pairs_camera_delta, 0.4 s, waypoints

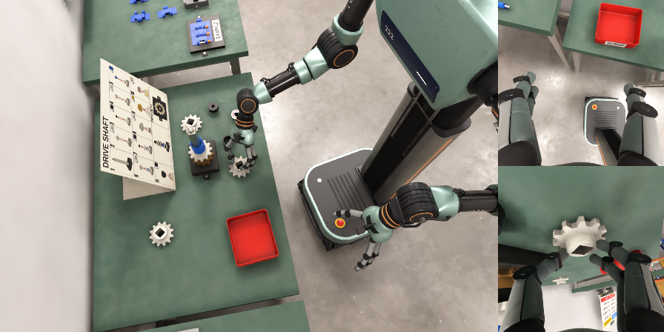R -36 -9 1229, -13 85 52, 85 36 -37, 35, tips 0 -27 145, 12 30 147, -12 20 145. L 271 199 931, -41 51 76, -34 -86 39, 126, tips 0 75 145, 12 -74 147, -12 -74 147. Base. Camera 1155, -7 -39 -92

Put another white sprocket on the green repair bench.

R: position x=+0 y=-1 z=-3 rotation rx=+0.1 ry=+0.0 rz=+0.0 grip=+2 thumb thumb_x=+0 thumb_y=-2 thumb_z=+0 index index_x=+0 index_y=+2 index_z=+0 middle middle_x=+0 middle_y=+1 middle_z=+0 | L: position x=+0 y=+0 z=+0 | base forward=+0 left=+0 turn_left=+0.0
